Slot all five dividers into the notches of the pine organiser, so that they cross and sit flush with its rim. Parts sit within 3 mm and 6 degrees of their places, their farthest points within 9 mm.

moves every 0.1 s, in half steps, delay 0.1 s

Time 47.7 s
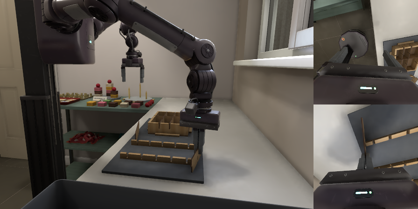C511 R531567398500600500408500539002e466460392 L466527543499600500589500454110e446418603

R498448502
R498428502
R497426504
R496440509500494500500
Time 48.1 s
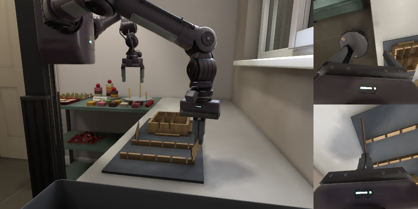C511 R532556398501600500408500539002e463455389 L466527543499600500589500454110e446418603

R491462527500482500500
R487482546500470500500e505480507
R480494572500454502500e510484510
R476496593498440500500e515488515
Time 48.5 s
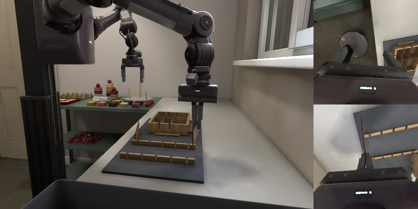C511 R530550405500600500403500523002e463451388 L466527543499600500589501454110e445419603

R472498605500432500500e521490520
R470498606500428500500
R472496607500428500500
R472498607500428500500
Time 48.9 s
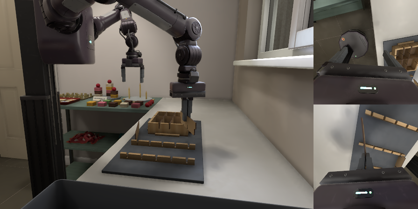C511 R524549428500600500404500471002e467449393 L466527543499600500589500454110e446418603

R471498609502428500500
R471498609502428500500e539488552
R472498607500430500500e541486561
R472500605500430500500e539490562
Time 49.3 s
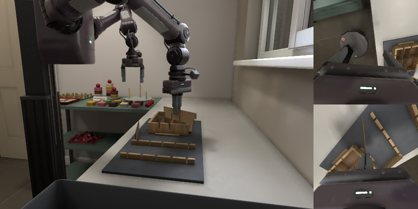C511 R518549451500600500434500425002e475446403 L466527543499600500589500454110e446418603

R474506595500436500500e535496562
R476512581500446500500e530500557
R483518556502462500500
R491520535502478500500
